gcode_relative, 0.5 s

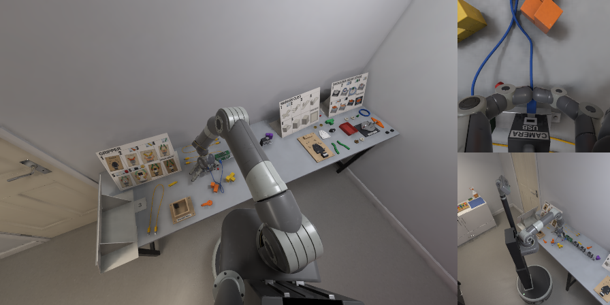R 521 313 45, -10 -9 -99, -42 91 -4, 0, tips 0 -14 157, 30 126 156, 0 8 159, -30 126 156. Base. Camera 11 160 1044, 56 2 -83, 4 -100 0

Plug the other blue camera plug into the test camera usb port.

G91 G1 X10.9 Y5.4 Z-4.5 A-0.1 B0.0 C-0.5 S0.0
